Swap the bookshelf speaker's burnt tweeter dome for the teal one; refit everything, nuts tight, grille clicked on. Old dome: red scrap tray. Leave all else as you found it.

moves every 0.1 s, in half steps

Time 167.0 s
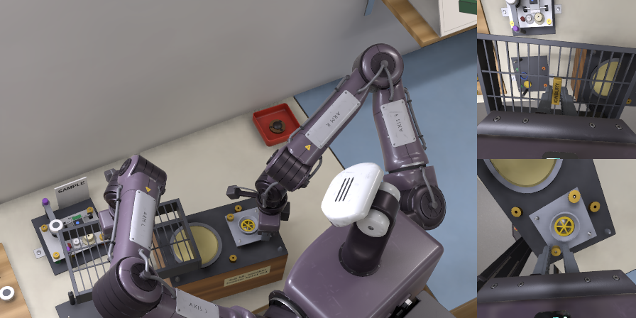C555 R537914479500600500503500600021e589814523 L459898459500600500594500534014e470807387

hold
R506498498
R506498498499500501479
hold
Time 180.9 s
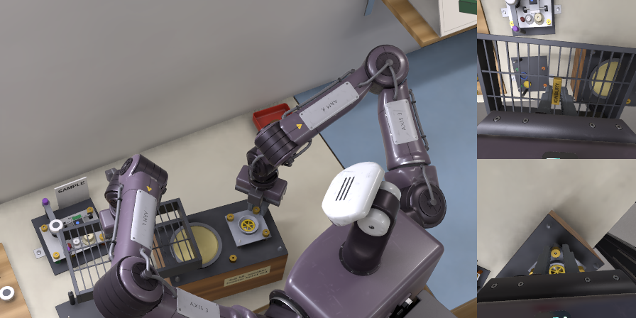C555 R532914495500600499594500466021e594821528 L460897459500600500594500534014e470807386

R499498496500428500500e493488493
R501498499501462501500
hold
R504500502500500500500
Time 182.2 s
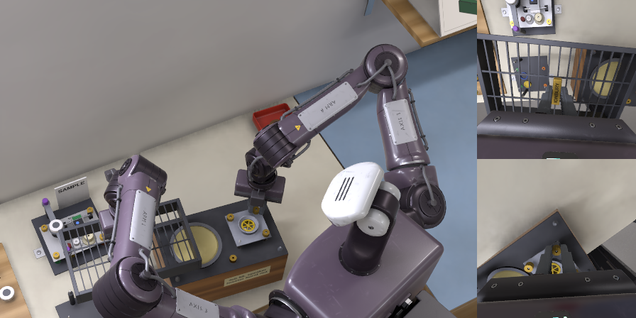C555 R532914494500600500597500475015e593821528 L459897459500600500594500534014e470807386

R503500497500608500500e497494497
R501500499500586500500
R501500499500542500500
hold
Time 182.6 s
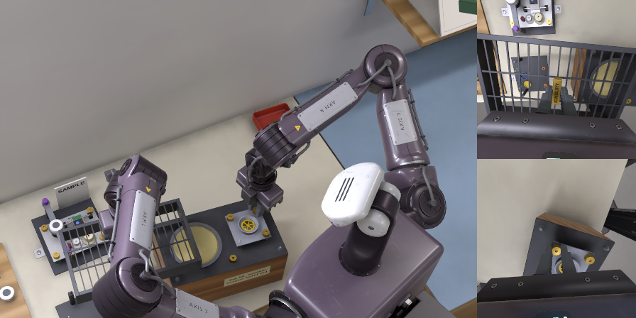C555 R531914494500600500567500426015e593820527 L459897459500600500594500534014e470807386

hold
hold
R503500500500502500510
R503500500500502500507
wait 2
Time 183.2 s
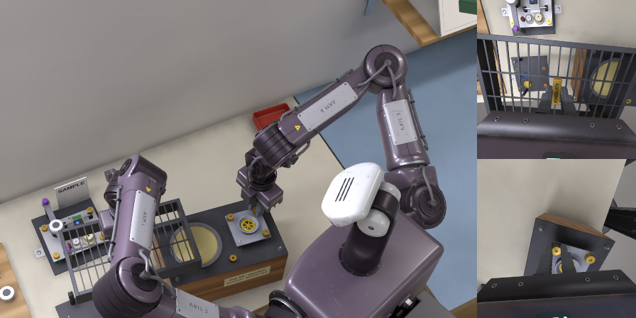C555 R531914494500600500567500426018e593820527 L459897459500600500594500534014e470807387

hold
hold
R504492499
R503480497
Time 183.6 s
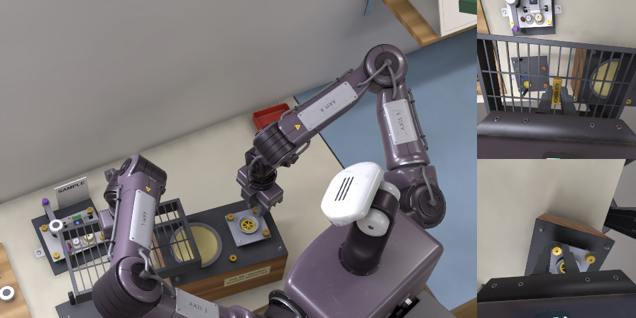C555 R532913494500600500566500425021e593820527 L459898459500600500594500534014e470807387

R500472492500498500500
R495470480500496500500e492474485
R485476459500492500504e473470476
R474488435500486500500e451480472
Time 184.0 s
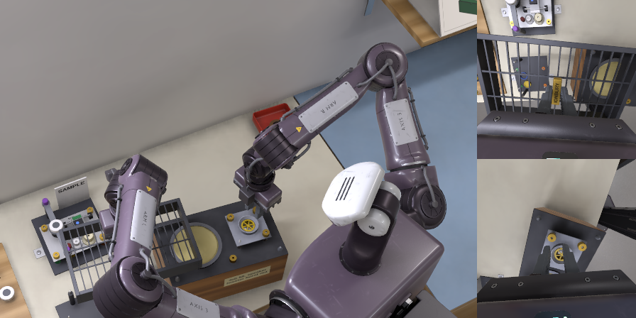C555 R529908488500600500570500428021e591815524 L460897459500600500594500534014e470807387

R466496420500482500500e434490468
R465500416500480500500e428494465
R468500419499482501500e434498462
R472498426499484501500
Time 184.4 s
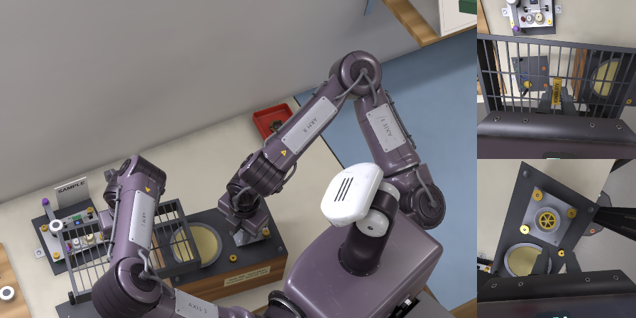C555 R521908470500600500579500439025e576813516 L459898459500600500594500534014e470807387

R482502444500488500500
R492510470500494500500
R498510489499496501500
hold
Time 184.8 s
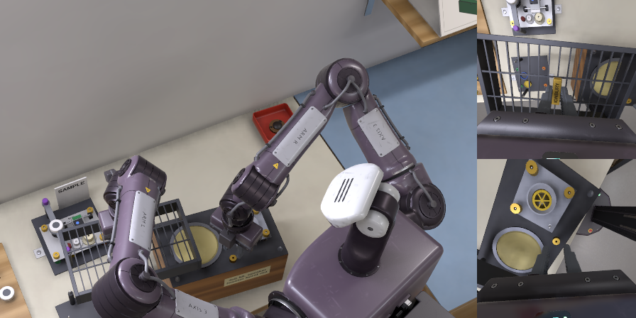C555 R518910464501600500582499443025e569814511 L459897459500600500594500534014e470807387

R503500500
hold
hold
R504508499
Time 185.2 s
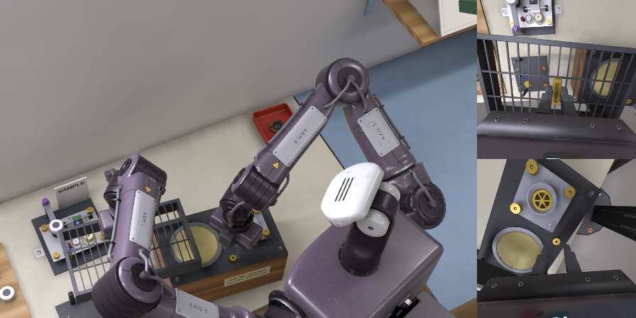C555 R518910464500600500582500443025e569814512 L459898459500600500594500534014e470807387

R506520500
R507536502
R506546500
R504538499
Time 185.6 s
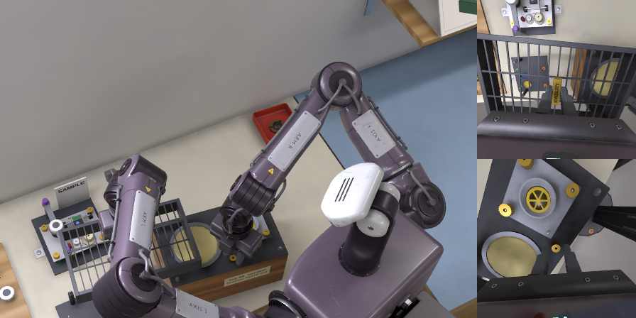C555 R518918464501600500582499443025e567818512 L459898459500600500594500534014e470807387

R503522500
R503508500
R504502499
hold
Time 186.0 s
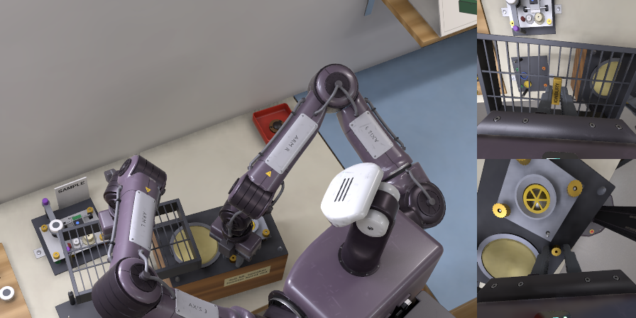C555 R518921464500600500582500443025e566820512 L459897459500600500594500534014e470807387

R504498499500500500475
hold
R503498500
hold
hold
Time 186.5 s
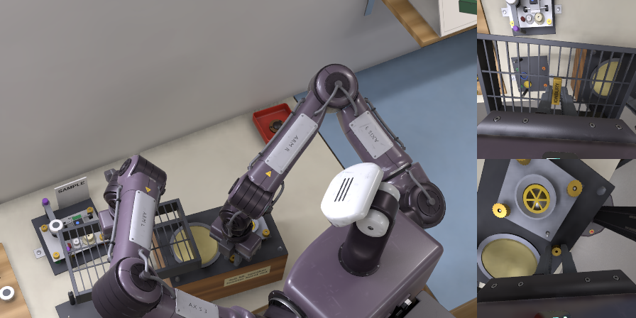C555 R518921464501600500582499443015e565820512 L459898459500600500594500534014e470807387

hold
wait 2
R503484500e506488498
R503466500e513478497
R504448502e519472497
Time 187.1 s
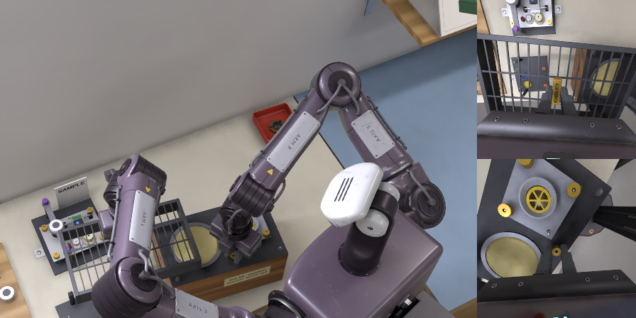C555 R518917464500600500582500443015e567817512 L459898459500600500594500534014e470807387

R507438507500498500500
R515456529500486500500
R523482547500474500500
R520504541500476500500
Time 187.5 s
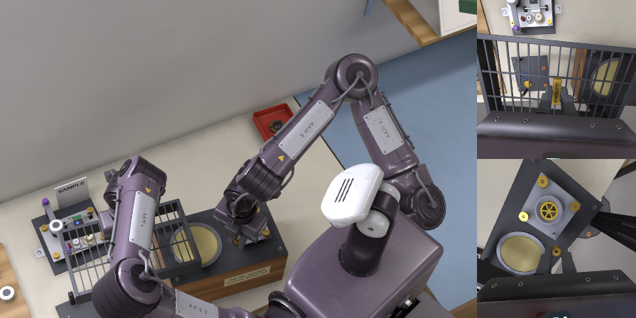C555 R521908470500600500588500452015e575812515 L459897459500600500594500534014e470807387

R511514525500486500500
R505510509
R503502500501498501500
hold
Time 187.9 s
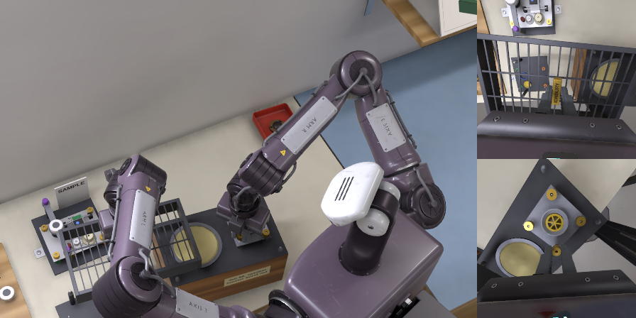C555 R522910473500600500591499458015e577813516 L459898459500600500594500534014e470807387

hold
R504504499
R504510499
R504512499
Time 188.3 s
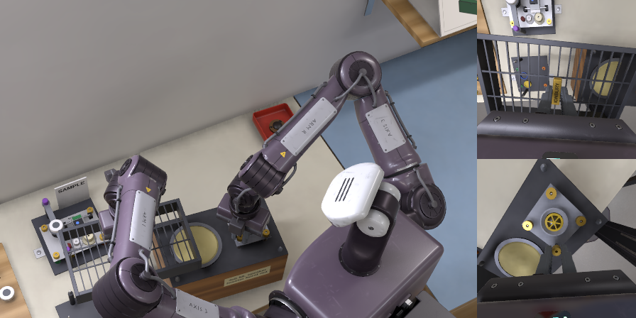C555 R522911473500600500591500458015e576814516 L459897459500600500594500534014e470807387

R504512499
R504512499
R503510500
R503506500
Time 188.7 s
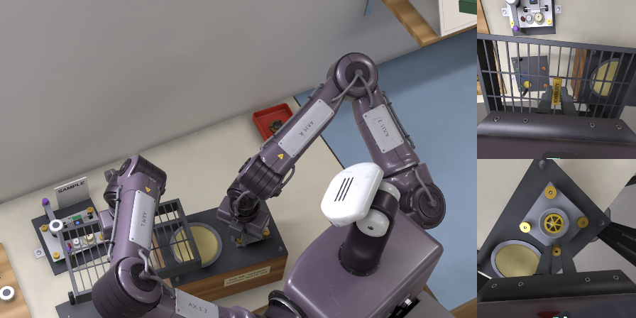C555 R522914473500600500591500458015e575815517 L459898459500600500594500534014e470807386

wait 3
R504500499500500500510
R504500499500500500506
hold
hold
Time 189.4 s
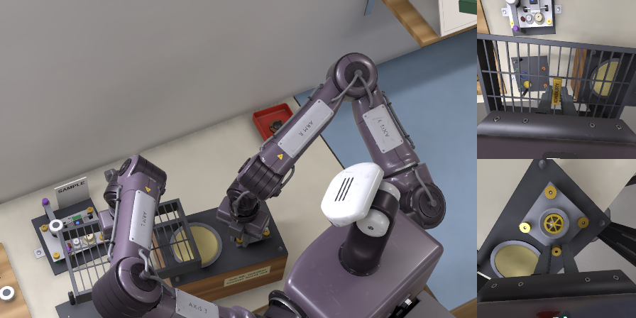C555 R522914473500600500591500458025e575815516 L459898459500600500594500534014e470807387

hold
hold
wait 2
R504498507
R506498519
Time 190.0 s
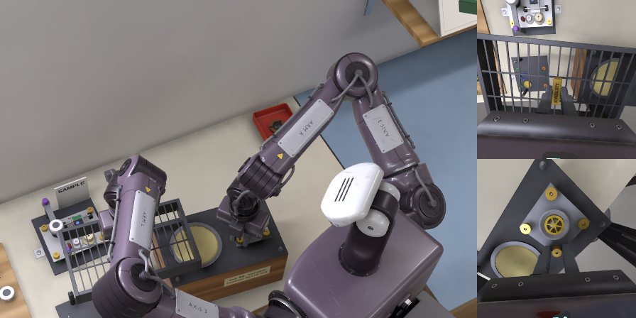C555 R522914474500600500591500458021e575815517 L459898459500600500594500534014e470807387

R498498504
R481498466
R484498455e466498474
R506498476
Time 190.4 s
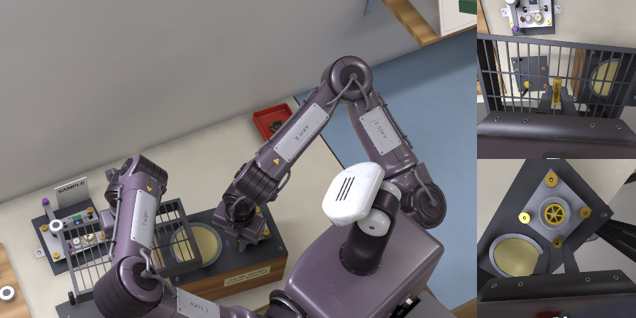C555 R520914469501600500591500458021e571815514 L459898459500600500594500534014e470807387

R528500510
R534500542
R524498545
R504498526
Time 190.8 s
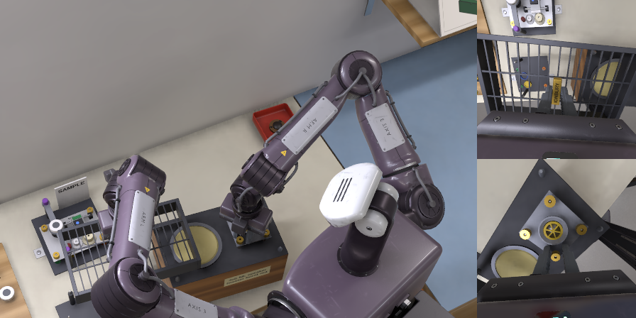C555 R524914476500600500591500458021e578815518 L459898459500600500594500534014e470807387

R482498492
R469500453
R480500448
R506500476e495496494
